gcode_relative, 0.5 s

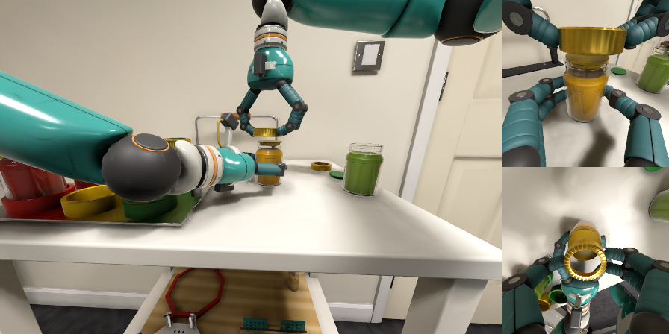R 498 -171 909, 0 1 -100, -77 -64 -1, 50, tips 0 -35 134, 12 32 131, -12 33 131. L 503 -175 845, 51 -85 -16, -86 -51 -1, 51, tips 0 34 145, 12 -34 146, -12 -34 146. Base. Camera 180 -30 929, 92 -31 -25, -32 -95 0

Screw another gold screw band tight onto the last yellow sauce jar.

T1 G91 G1 X6.1 Y-7.7 Z-2.4 A-1.1 B-1.3 C0.1 S35.3
T2 G91 G1 X0.0 Y0.0 Z0.0 A0.0 B0.0 C0.0 S36.2
